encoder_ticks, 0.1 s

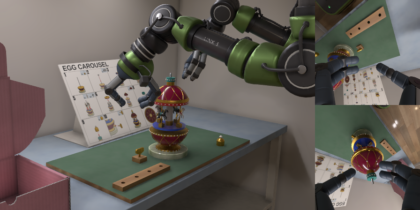R joints -28 -2 117 -24 -83 -103, 490 -11 249, 20 40 -89, -74 66 13, 48, tips 0 -33 129, 12 32 131, -12 32 130. L joints -1 -11 119 -24 -70 -117, 486 231 203, 28 -20 -94, 58 82 0, 35, tips 0 27 129, 12 -26 131, -12 -25 130. Torso joints 780. Base. Camera -168 923 422, 62 -75 -22, -77 -64 3
1730,2030,3377,1780,1106,873,48,0,-33,129,12,32,131,-12,32,130,2042,1920,3399,1779,1251,719,35,0,27,129,12,-26,131,-12,-25,130,780,0,0,2048

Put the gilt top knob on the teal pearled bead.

1763,1974,3350,1765,1163,895,48,0,-34,129,12,32,130,-12,32,130,2042,1921,3397,1779,1251,719,35,0,27,129,12,-25,131,-12,-25,131,780,0,0,2048
